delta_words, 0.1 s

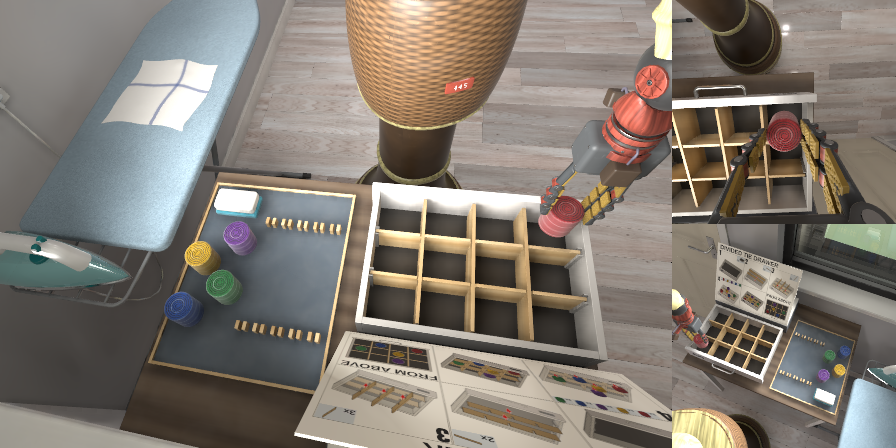R 334 583 329, 0 100 0, 98 0 -18, 54. Camera 728, -9 87 48, 99 11 0

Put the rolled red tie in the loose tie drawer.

R down 26 near 2 close 6
